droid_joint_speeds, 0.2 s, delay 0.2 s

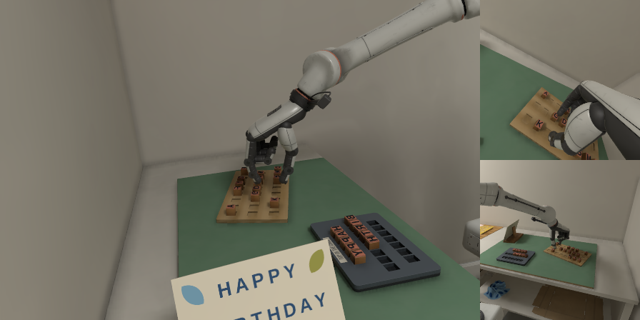R joints 34 10 105 7 32 -30, 604 -307 88, 3 0 -100, 92 -40 3, 25, tips 21 34 176, 22 99 178, 8 62 105, -14 57 94, -30 55 85. Torso joints 410. Base. Camera 890 456 431, -25 -91 -34, -95 30 -9

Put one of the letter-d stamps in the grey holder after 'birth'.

[0.04, 0.09, -0.06, 0.06, -0.03, -0.06, 0.82, 0.000, 0.000, 0.000, 0.000, 0.000, 0.000, 0.000, 0.000, 0.000, 0.000, 0.000, 0.000, 0.000, 0.000, 0.000, 0.000, 0.000, 0.000, 0.00]
